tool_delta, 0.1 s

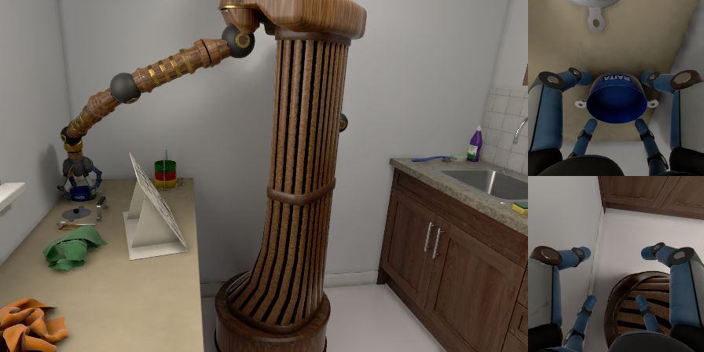R 260 795 1931, 54 83 15, -33 38 -86, 126, tips 0 -73 179, 73 0 179, 0 73 179, -73 0 179. L -812 608 1607, -4 97 25, -59 18 -79, 122, tips 0 72 179, 70 0 179, 0 -70 179, -70 0 179. Base. Camera 1447, 1 30 95, 100 -5 0

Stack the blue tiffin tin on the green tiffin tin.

R500500500500500500499i500500500m500500500r500500500 L501501508499500500506t500502500i504500500m500496500r496500500 B500500500
